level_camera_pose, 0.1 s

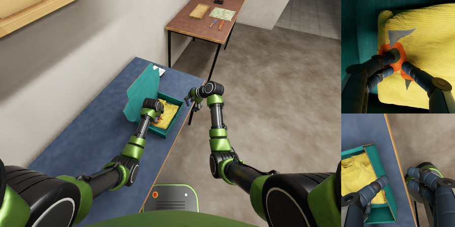R 133 738 512, -9 100 4, 81 10 -58, 30, tips 0 -24 146, 12 23 146, -12 23 147. L -94 851 479, -11 99 -10, 46 14 88, 11, tips 0 14 145, 12 -14 147, -12 -14 146. Base. Head 0 58. Camera 880, 0 85 53, 100 0 0
R533685378491600504581510442030t500500500i500500500m500500500 L477713370489599490546514588011t500500500i500500500m500500500 B500500500 E500500

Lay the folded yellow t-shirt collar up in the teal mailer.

R533685378491600504581509442030m500501500 L476713369489599490546514588014t500503502
